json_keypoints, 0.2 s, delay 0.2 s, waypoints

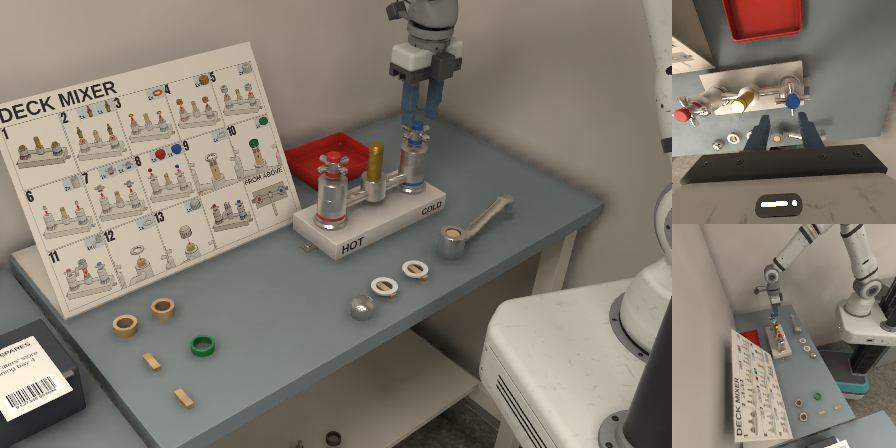R 563 131 181, 0 0 -100, 36 -93 0, 40. Camera -453 610 725, 78 -27 -57, -29 -95 4
{"arm": {"points": [563.0, 130.5, 301.1, 552.0, 159.1, 181.2, 573.5, 103.0, 180.9]}}

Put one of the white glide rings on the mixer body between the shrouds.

{"arm": {"points": [448.4, 166.1, 231.1, 440.7, 202.8, 111.2, 455.6, 130.0, 110.9]}}
